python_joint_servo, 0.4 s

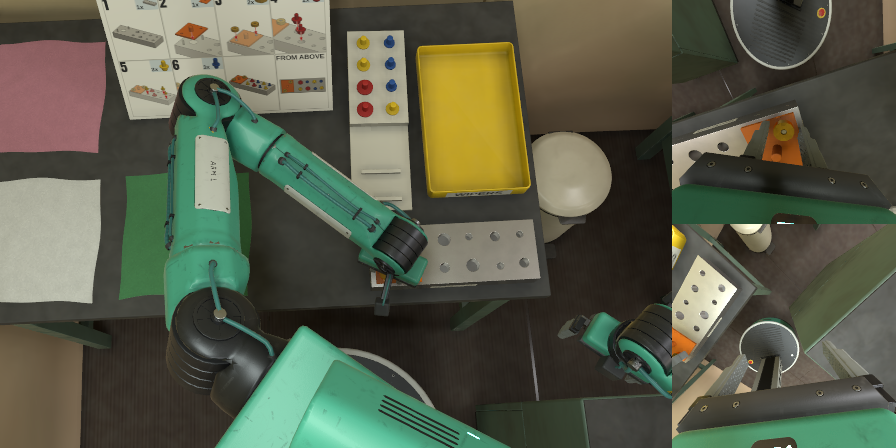R joints 76 56 -78 136 -94 96 -101, 398 -215 1094, 0 0 -100, 0 -100 0, 110. L joints 63 42 -97 131 59 -85 -79, 354 136 923, -1 1 -100, -17 99 1, 42. Torso joints 757. Base. Camera 88 72 2221, 21 15 -97, 57 -82 0
right.servo_j([1.335, 0.983, -1.354, 2.374, -1.649, 1.677, -1.768])
right.gripper.move(0.110)
left.servo_j([1.106, 0.734, -1.696, 2.286, 1.030, -1.486, -1.375])
left.gripper.move(0.042)
torso.move(0.757)
base.move(0.000, 0.000, 0.000)

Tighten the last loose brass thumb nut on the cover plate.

left.servo_j([0.953, 0.742, -1.532, 2.288, 0.987, -1.579, -0.481])
